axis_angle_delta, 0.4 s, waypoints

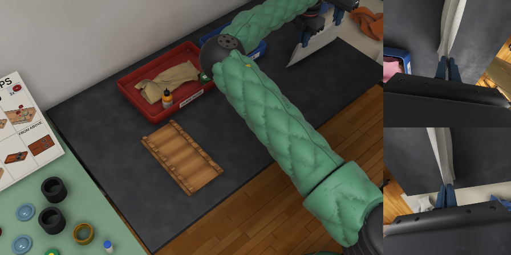R 708 -499 120, -10 0 -100, 100 0 -10, 2. L 706 -308 121, -9 0 -100, -100 0 9, 8. Base. Camera 106 683 1091, 46 -37 -81, -62 -78 0

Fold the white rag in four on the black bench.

right position: 0.9 0.1 0.7; rotation: -0.78 0.55 -0.29 0.1; gripper: 0.0
left position: 0.8 0.2 0.6; rotation: 0.29 -0.61 0.74 0.1; gripper: 0.0
base: 0.0 0.0 0.0
